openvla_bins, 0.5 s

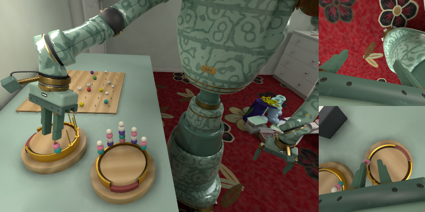R -279 68 468, -22 93 30, -89 -32 31, 27. L 489 256 798, -7 81 58, -85 -36 39, 110. Base. Camera 1282, 8 -81 -57

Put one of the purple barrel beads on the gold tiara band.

85 78 190 133 180 156 62 128 128 128 128 128 128 255 128 128 128
